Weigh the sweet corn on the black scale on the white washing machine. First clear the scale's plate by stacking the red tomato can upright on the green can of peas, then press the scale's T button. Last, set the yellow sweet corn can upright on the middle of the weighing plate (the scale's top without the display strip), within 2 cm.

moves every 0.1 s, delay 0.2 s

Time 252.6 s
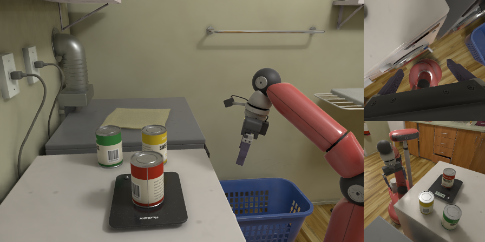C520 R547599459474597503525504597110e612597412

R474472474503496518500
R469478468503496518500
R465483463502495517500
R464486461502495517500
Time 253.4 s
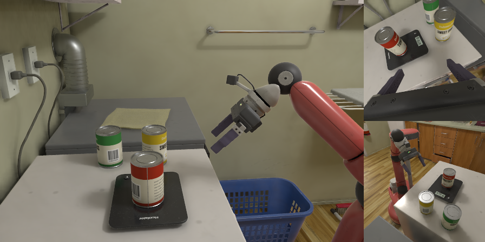C520 R521578432429570504510505599110e619598406

R463487461502496518500
R464488465503496517500
R466490470503496516500
R472494480502497513500
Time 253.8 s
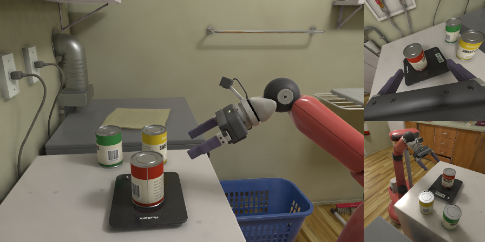C520 R505572414413550501503503600110e621599402

R481498491501498509500
R489500498
hold
R499500502500500501500
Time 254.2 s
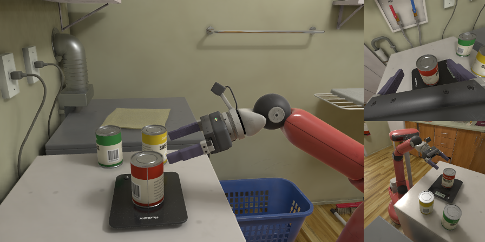C520 R495570406406535499499500600110e621599401

hold
hold
hold
hold
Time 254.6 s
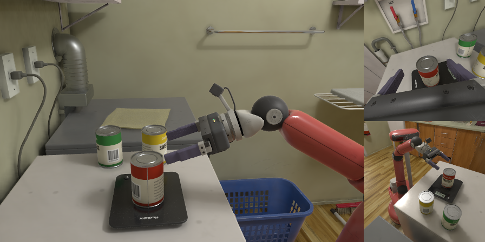C520 R494570406406534499499500600110e621599401

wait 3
R496505503
R490511504
R481522504
R474529503
R472530502
R475525502
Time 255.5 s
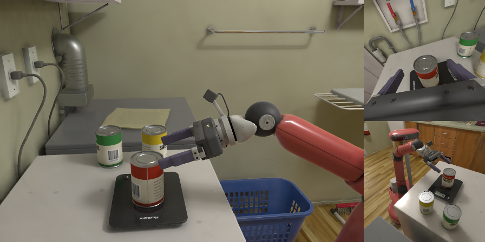C520 R490575407406534499499500600110e620599402

R483518501
R490510501
R496504501
hold
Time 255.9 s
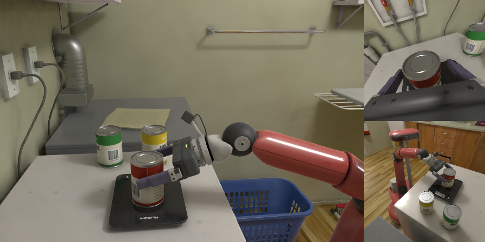C520 R479587408406534499499500600110e615598404

hold
R501499500500500500460
R501499501500500500460
R501499501500500500460
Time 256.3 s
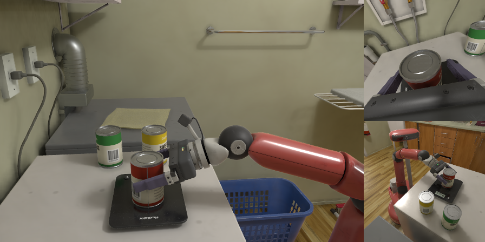C520 R478588408406534499499500600110e614598405

R501499501500500500460
R501499501500500500460
R501499501500500500490
R501499501500500500490
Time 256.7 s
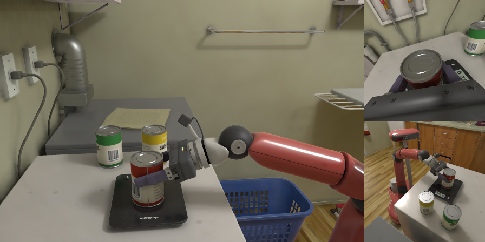C520 R478588408406534499499500600074e614598405

R501499501500500500490
hold
hold
hold
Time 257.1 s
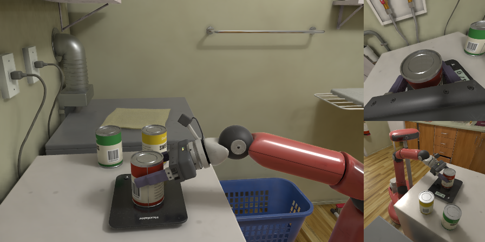C520 R478588408406534499499500600074e614598405

hold
hold
hold
hold
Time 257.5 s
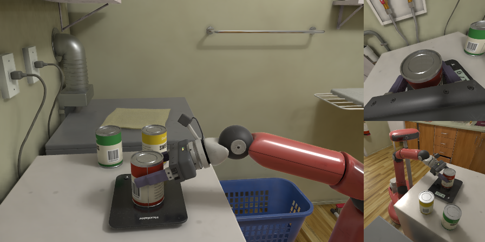C520 R478588408406534499499500600074e614598405

hold
R501497500
R501491500e500493498
R501482501e500484498
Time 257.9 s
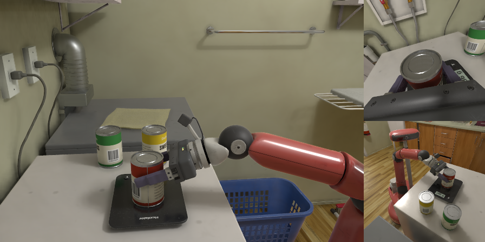C520 R478588408406534499499500600074e614598405

R502475501e500479499
R502471501e498479500
R502474500e499480500
R501477501e500480500
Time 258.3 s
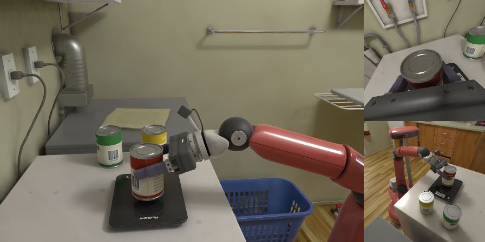C520 R478581408406534499499500600074e614592404

R501478501e500480500
R502479501e500480500
R502480501e501480500
R501481501e501480499
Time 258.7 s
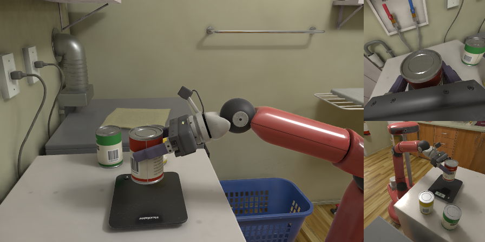C520 R478571408406534499499500600074e614583404

R501485501e502481498
hold
hold
hold
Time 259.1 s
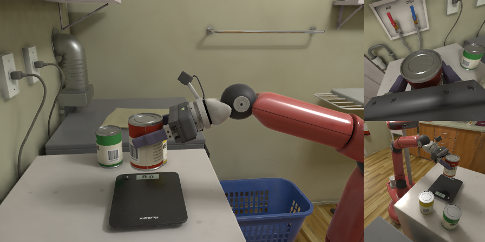C520 R477564408406534499499500600074e614574404

hold
hold
R499497505500501500500
R494495512500502500500
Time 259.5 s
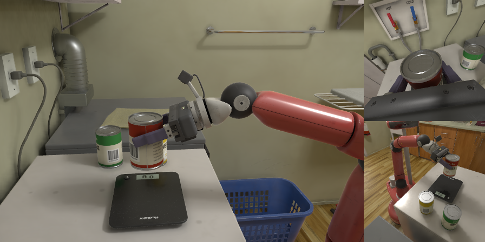C520 R478564408406534499499500600074e614574404

R487494523499504501500
R482493533499505501500
R477493540500506500500
R475493544500507500500
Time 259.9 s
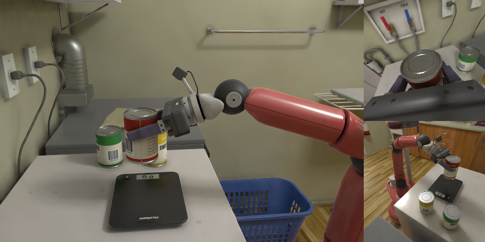C520 R473562415406534503503500600074e611573406

R474493545500508501500
R475492545500507501500
R475492545500507501500
R474493545500508501500
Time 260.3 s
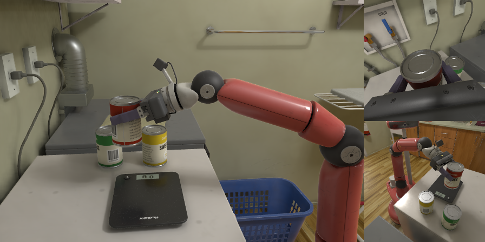C520 R461560434407534513514500599074e598573417

R474494544500508500500
R476496543500508500500
R480502537500507501500
R485508528500506501500
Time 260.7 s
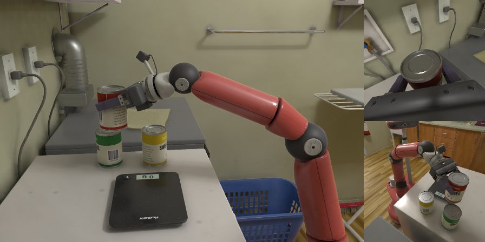C520 R449558453409535524525500597074e582576430

R493510516500505501500
R499511507500503500500
R502507502500502500500
R502505501
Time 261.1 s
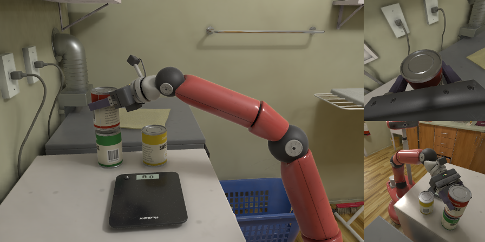C520 R443562464411534531534501594074e573580435

R501502500
R501500501
R501500501
hold
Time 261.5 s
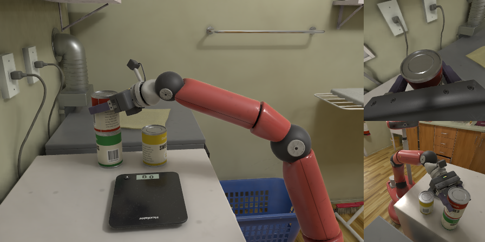C520 R443565464412534533535500594074e574579434

hold
R501501501500500500536
hold
hold
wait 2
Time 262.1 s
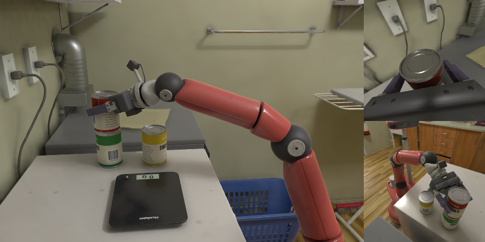C520 R443565464412534533535500594101e574579434

hold
R505499499
R510499497499500499500
R520499493499499496500
R530502487498497493500
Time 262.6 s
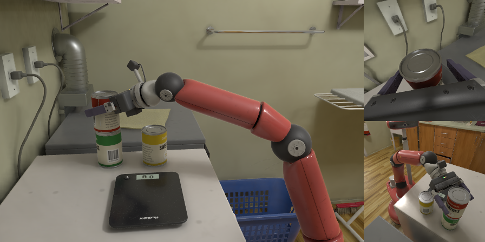C520 R443565464412534533535500594110e575579434

R536507480497496491500
R534513473497495489500
R524521468497495489460
R512529464497496489460
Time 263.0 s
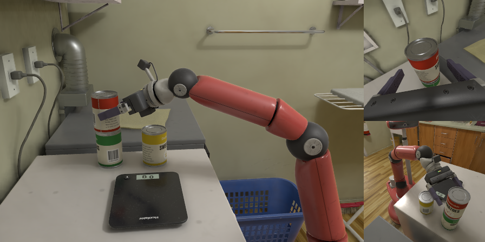C520 R455567458414543528531500595110e585575429

R506534463497496489460
R506537464497496489460
R508539471497496490460
R508540480497496491460
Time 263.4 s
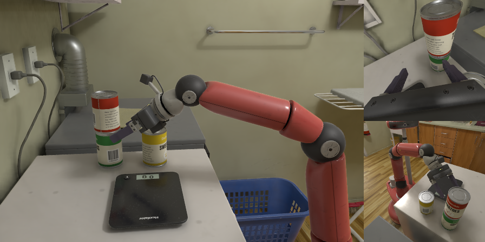C520 R461579442421558521525499597081e590574424

R507534490497497493460
R504523496498498495462
R502512500499499497500
hold
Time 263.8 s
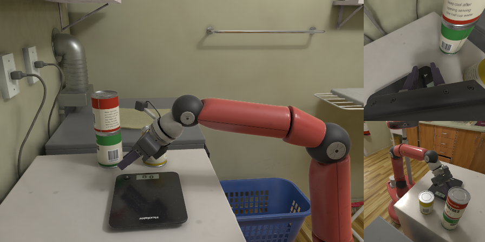C520 R464596433428568514519500598024e592574422

hold
hold
R501504500
R501508500
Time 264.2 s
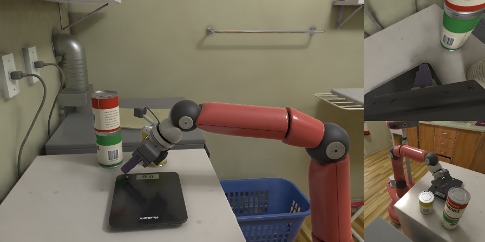C520 R464599432430570513519500598000e591574422

R501508501
R501506501
R501505501
R500506501
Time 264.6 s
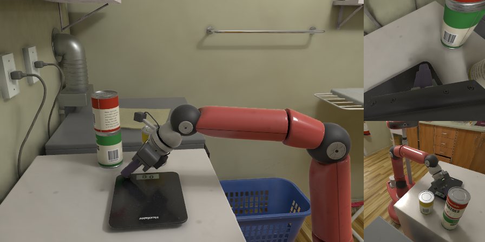C520 R464602432430570513519500598000e592574422

R500507501
R500509501
hold
hold
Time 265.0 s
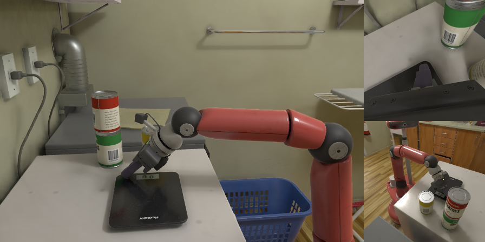C520 R464603432429569513518500598000e592573422

hold
R499511502
R499513502
R499515502
R499517502
hold
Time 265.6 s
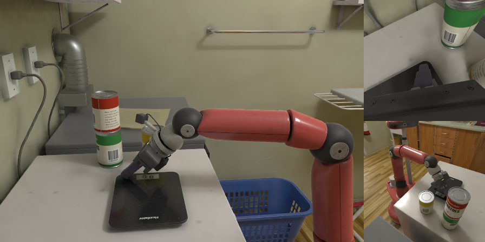C520 R464603432428568513518500598000e592573421

hold
hold
R498512502
R498504503
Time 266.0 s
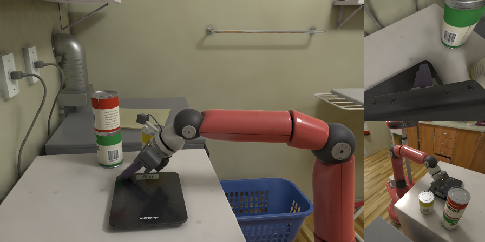C520 R465603432428568514518500598000e593573421

R498489503499502497500
R501472503500503499540
R509457506501503501540
R516453512500504502540
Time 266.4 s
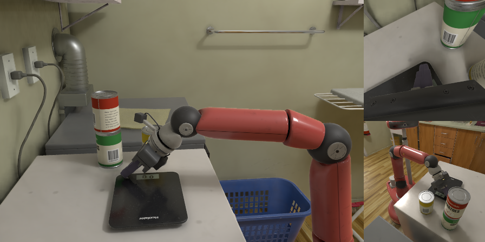C520 R464601433430570514520500598000e591574422

R521455516500504502540
R525459519501504502540
R529466523501504502540
R531475526500504502540
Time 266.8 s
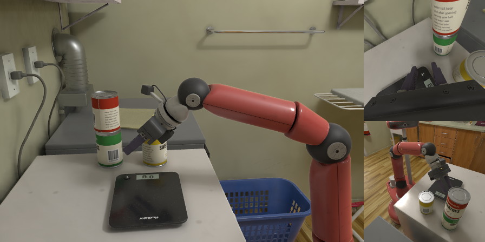C520 R469582437429568518525500597043e592573421

R530489529500503502538
R529501530501503502500
R528509529501503501500e519500479
R527512526500503501500
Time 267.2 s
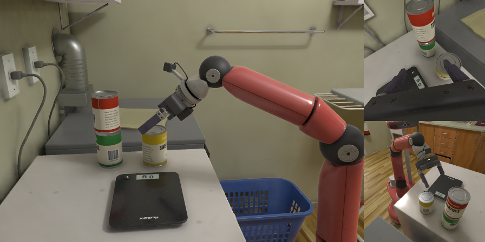C520 R482572448428566522530500595101e600573417

R520510520500503501500
R513506512
R506504505
R502501502
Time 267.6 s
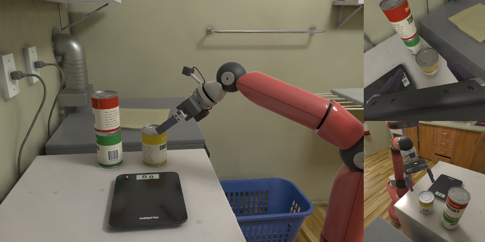C520 R492576459428564526534500594110e607573409

hold
hold
hold
hold
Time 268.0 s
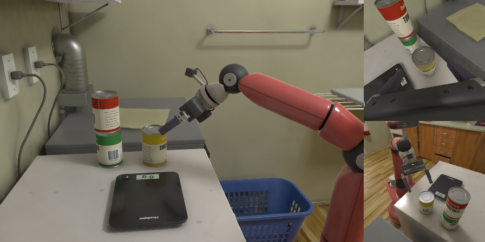C520 R494577460428564526535500594110e608573409

R497505502
R491511505
R481520508
R475528510
R474529510
R478525509
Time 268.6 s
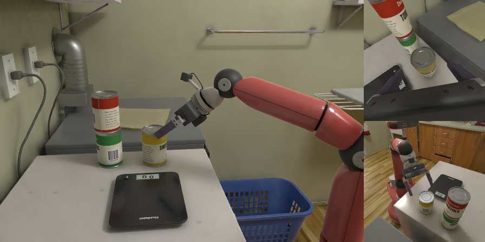C520 R489582462428564526535500594110e605573411

R485517506
R492510505
R497504503
hold
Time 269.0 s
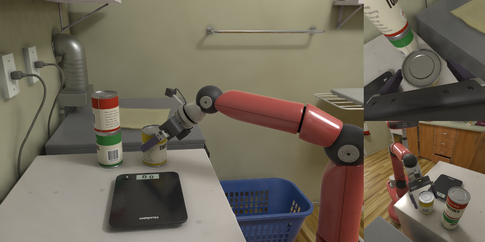C520 R479593465428565526535500594110e600573417

R501499500
R501499500500500500460
R501499500500500500460
R501499501500500500460
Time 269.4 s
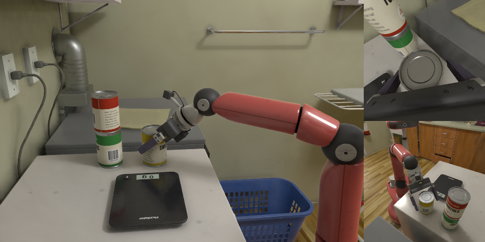C520 R478594466428564526535500594110e599573418

R502499501500500501460
R502499501500500501460
R502500501500500500490
R501499501500500500490
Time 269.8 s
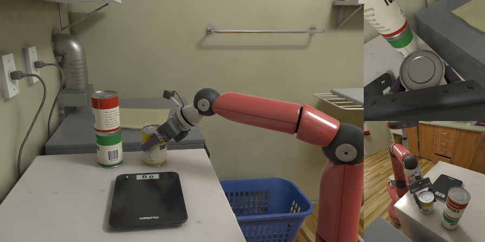C520 R478594466428564526535500594073e600573418

R501495500500500500490
R501488500
R501478498
R502473496
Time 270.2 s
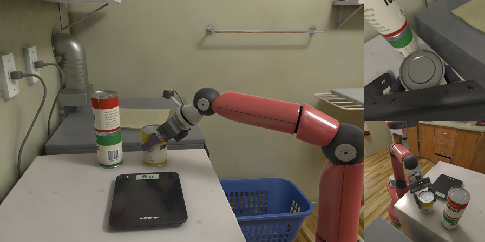C520 R478593466429565526535500594073e599573418

R502476496
R501483497
R501491498
hold
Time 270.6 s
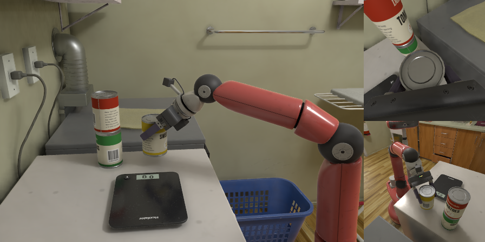C520 R478584464428565527535500594073e598573419

hold
hold
R502498495500499501500
R501497486500498501500
R501496473500496500500
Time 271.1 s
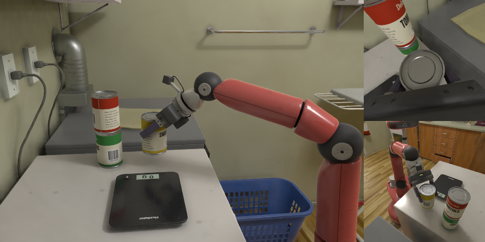C520 R478583464428564527535500594073e598573420

R502497462500494500500
R502497453500493500500
R501497448500492500500
R501498447500491500500
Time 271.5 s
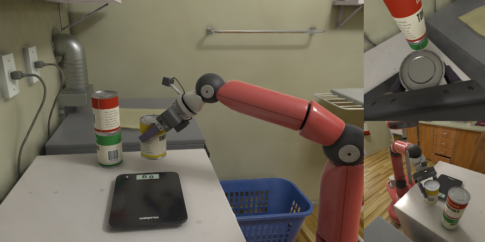C520 R478583453427564522529500596073e601573416

R502497447499491500500
R502497447499491500500
R501499449500491500500
R501505457500492500500
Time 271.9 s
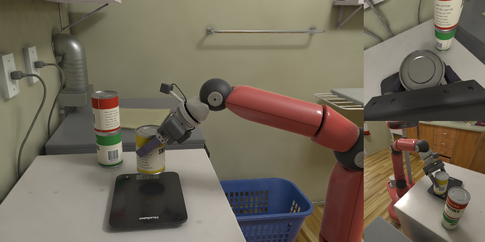C520 R478582429424564513517500599073e604573411

R502511467500493501500
R502513481500494501500
R502512492500496500500e504501494
R501509499
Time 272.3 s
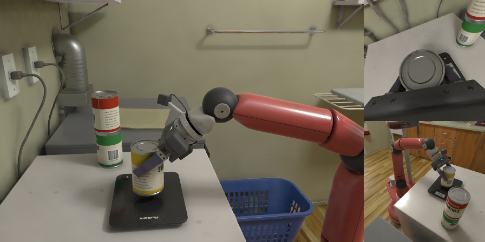C520 R478585410423564504505500600073e607573409

R501505500500499500500
R502502500
R502500501
hold
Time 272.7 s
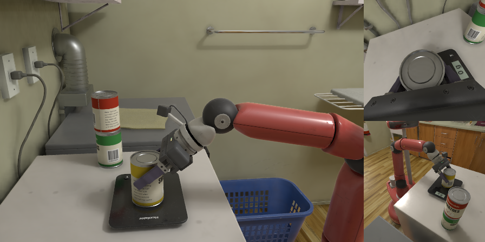C520 R478590407423564501501500600073e608573408

hold
R501498501
hold
hold
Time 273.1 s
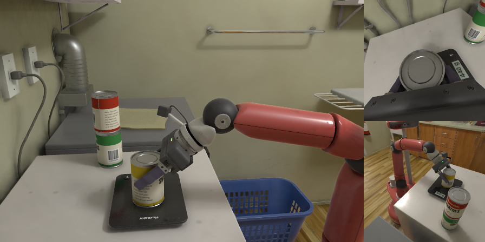C520 R478590407423564500500500600073e608573408

hold
R501499500500500500537
hold
hold
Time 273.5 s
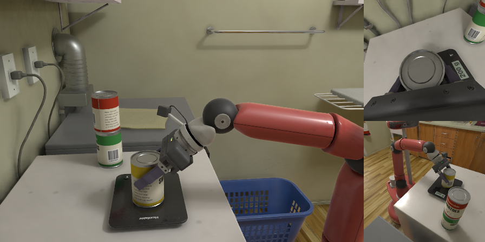C520 R478590408423564500500500600073e608573408

hold
hold
hold
R503499501
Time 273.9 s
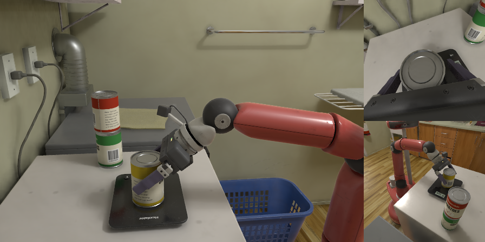C520 R478589407423564500500500600110e608573408

R506497501
R512493501
R521487501
R529480501
